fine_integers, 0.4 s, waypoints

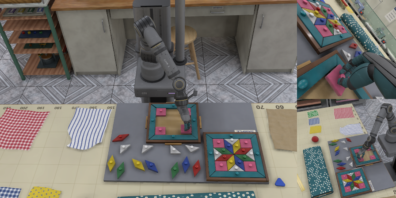R 465 187 57, 0 0 -100, 98 18 0, 8, tips 13 28 105, 20 48 106, 5 50 105. Base. Camera 1477 152 1270, -70 -9 -71, -6 100 -7
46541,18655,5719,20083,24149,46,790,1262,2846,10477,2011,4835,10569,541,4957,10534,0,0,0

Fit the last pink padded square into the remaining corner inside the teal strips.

46475,18524,5456,20069,24163,65,0,1349,3370,10342,1938,4516,10463,533,4909,10541,2,-5,-2
